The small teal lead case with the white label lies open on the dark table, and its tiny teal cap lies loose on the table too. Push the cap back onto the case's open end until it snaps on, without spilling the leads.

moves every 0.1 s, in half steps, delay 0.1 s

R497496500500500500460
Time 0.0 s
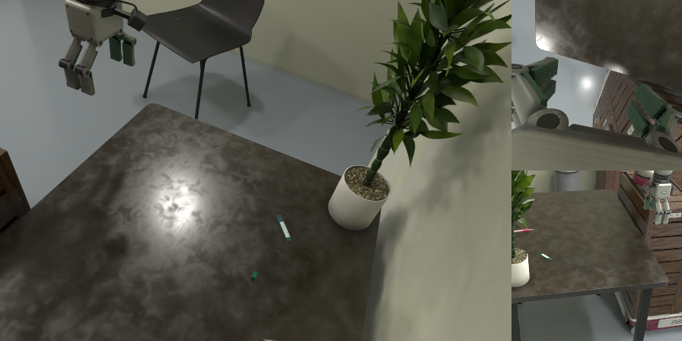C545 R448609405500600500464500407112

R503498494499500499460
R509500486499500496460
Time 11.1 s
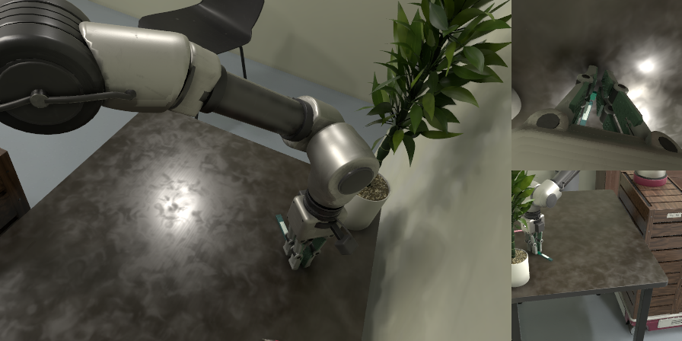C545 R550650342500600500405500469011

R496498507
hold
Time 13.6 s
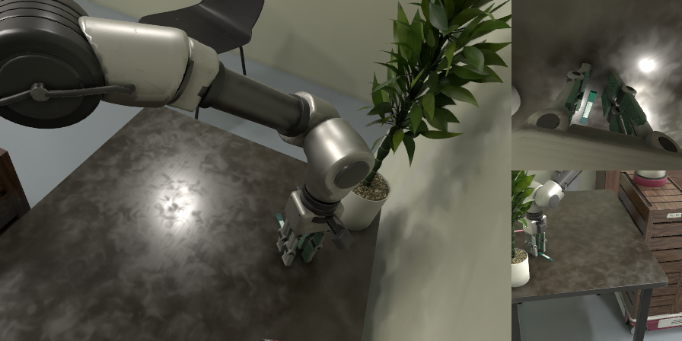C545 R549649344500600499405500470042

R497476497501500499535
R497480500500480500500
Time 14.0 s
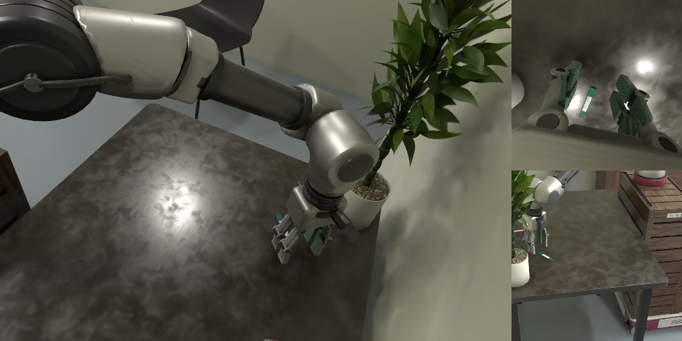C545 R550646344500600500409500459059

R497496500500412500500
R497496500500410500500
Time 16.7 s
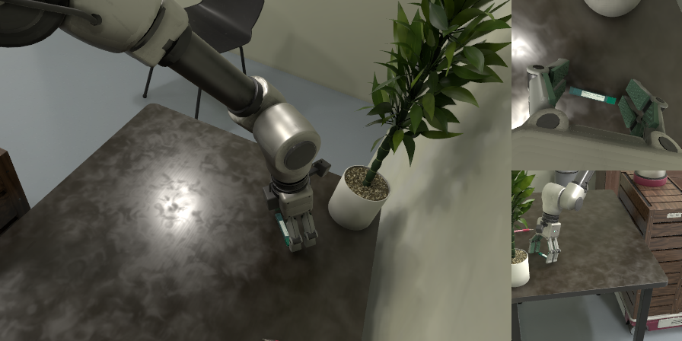C545 R549649359529595509528500404090

hold
hold
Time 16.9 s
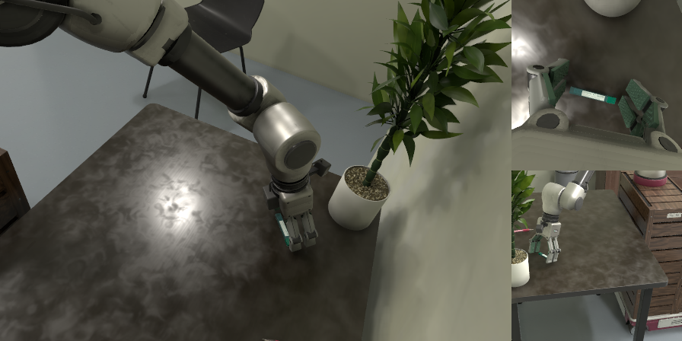C545 R549649359529595509528500404090

hold
hold
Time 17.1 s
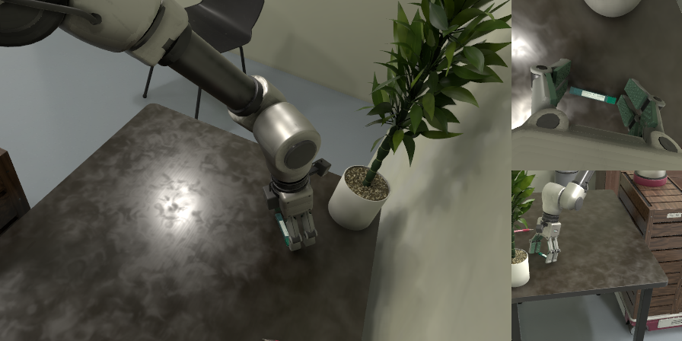C545 R549649359529595509528500404077

hold
hold
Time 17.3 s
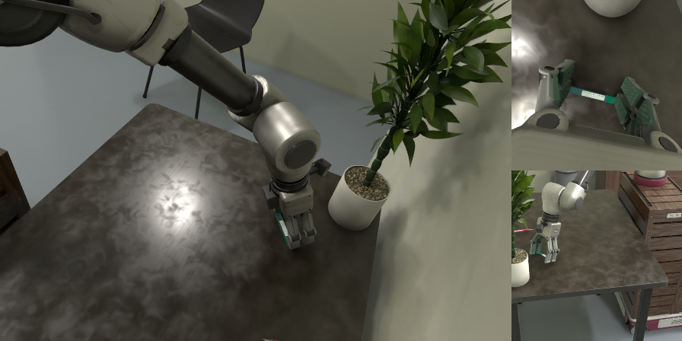C545 R549649359529595509528500404076

hold
R499498499501500499506
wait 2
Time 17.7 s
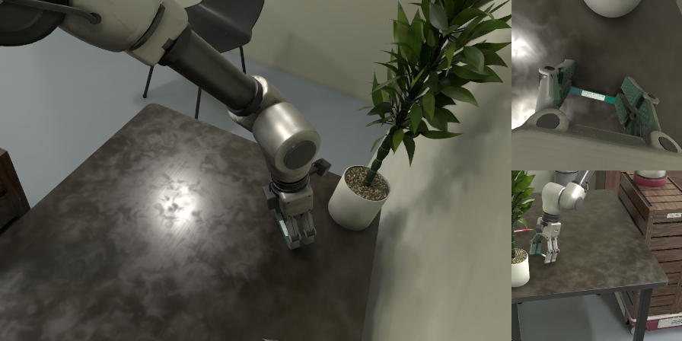C545 R549649359530595509528501404076

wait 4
R499498499500500500511
hold
hold
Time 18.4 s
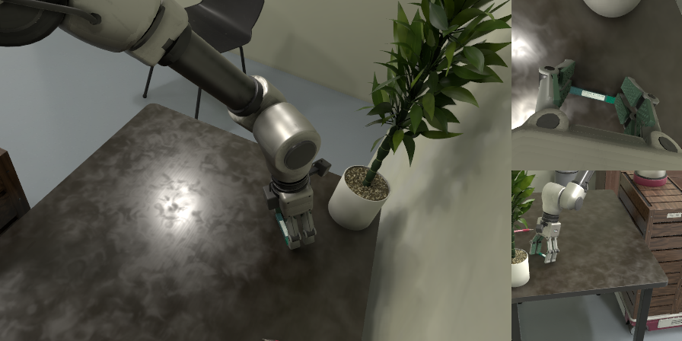C545 R550649359529595509528500404076

hold
hold
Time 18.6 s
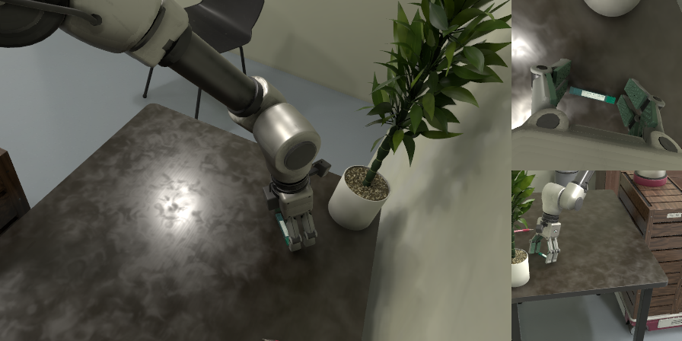C545 R550649359529595509528500404087

R497494500
R497490500
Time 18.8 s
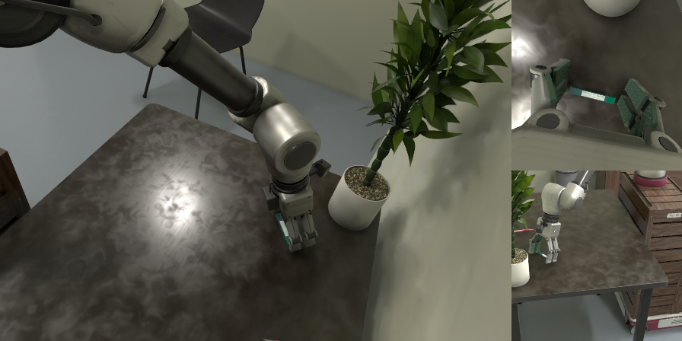C545 R550649359529595509528500404087

R497482500
R492466497
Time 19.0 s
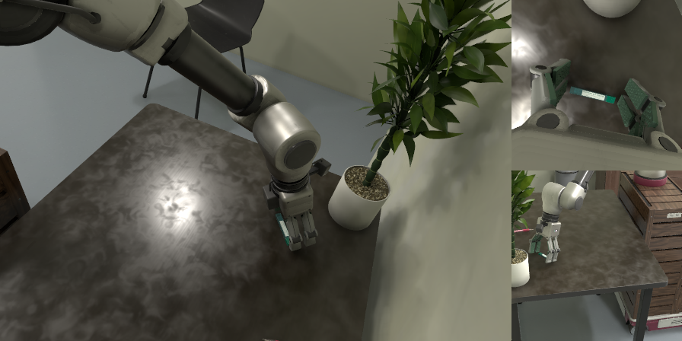C545 R549648359530595509528500404087

R483444494
R476424492
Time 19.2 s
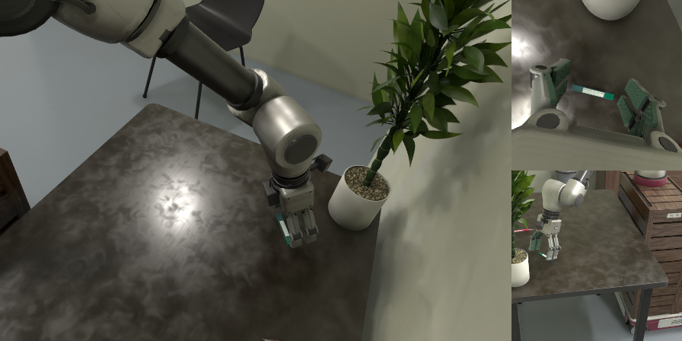C545 R548645359530595509528501404087

R471416492
R472426491
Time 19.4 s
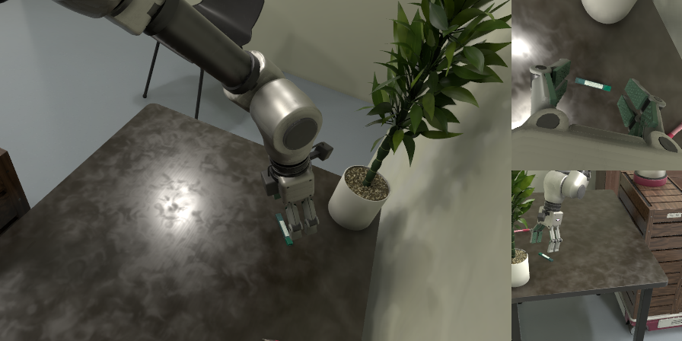C545 R546636358530595509528501404087

R479446492
R487468495
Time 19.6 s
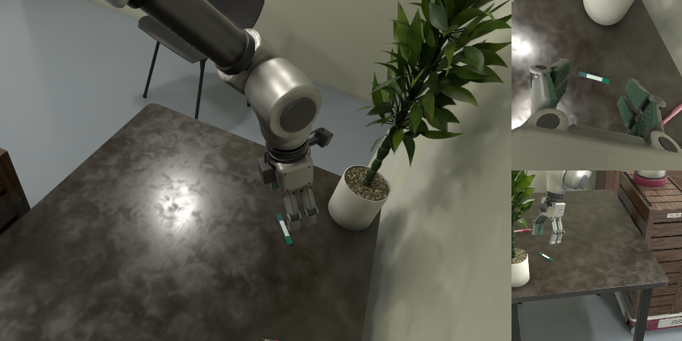C545 R543629357530595509528501404087

R493484498
hold
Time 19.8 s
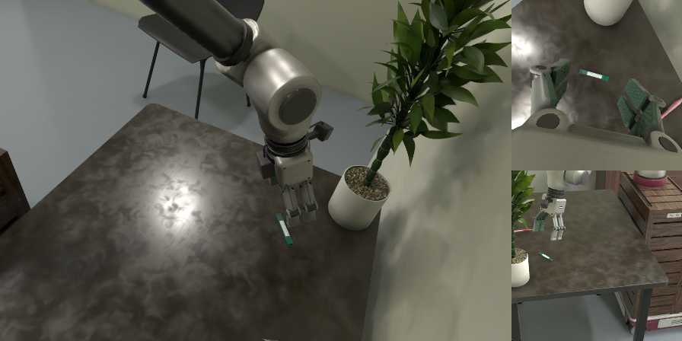C545 R542626357530595509528501404087

hold
hold
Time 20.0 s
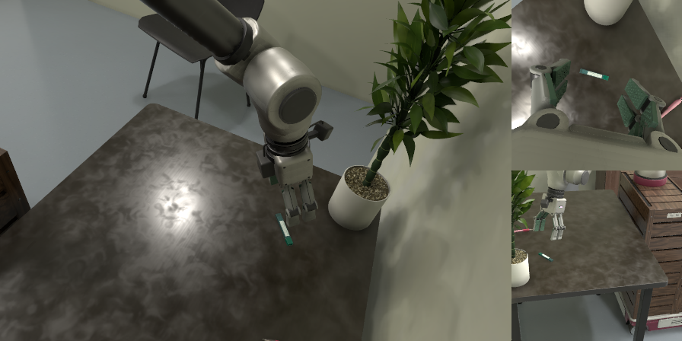C545 R542626357530595509528501404087

hold
hold
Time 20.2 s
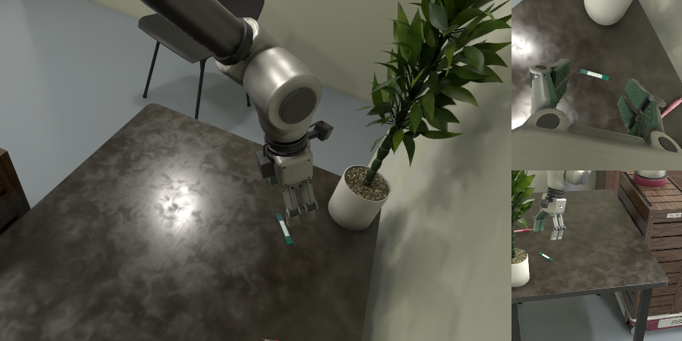C545 R542627357530595509528501404087

hold
hold
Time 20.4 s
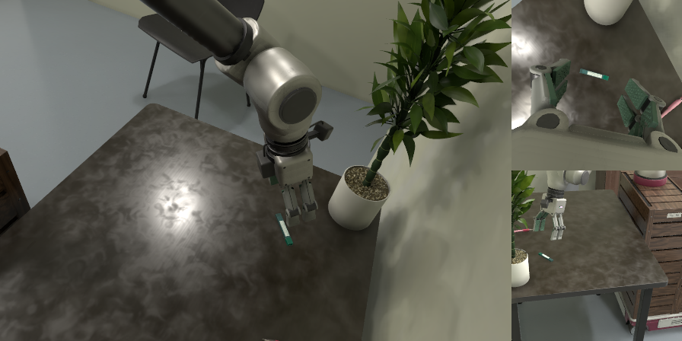C545 R542627357529595509528501404087

hold
hold
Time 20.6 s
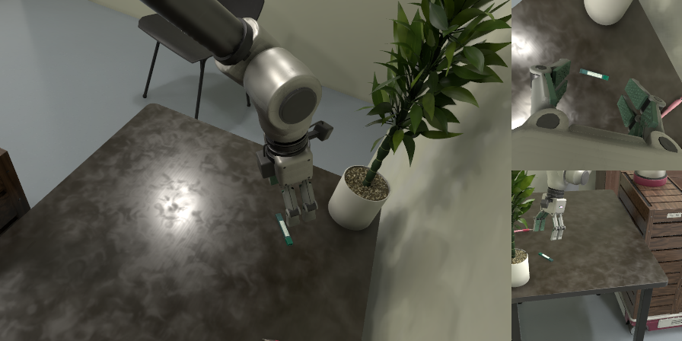C545 R542627357529595509528500404087

done
